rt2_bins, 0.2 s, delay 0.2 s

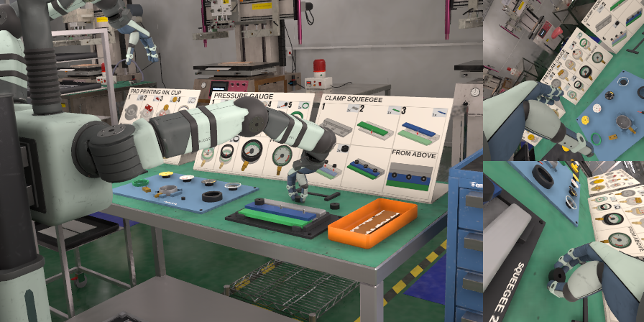R 622 -274 819, 0 0 -100, 33 94 0, 20, tips 13 22 104, 20 53 105, 5 55 105, -8 34 54. L 442 123 1218, 0 0 -100, -100 0 0, 81, tips 13 10 103, 18 -89 104, 3 -89 105, -11 -90 102. Base. Camera -610 -1126 1298, 74 63 -24, 64 -77 -6

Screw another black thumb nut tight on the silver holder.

0 128 128 129 128 128 128 245 128 128 128 128 127 128 128 127 128 128 128 127 128 128 128 128 128 128 0 128 128 128 128 128 128 128 128 128 128 128 128 128 128 128
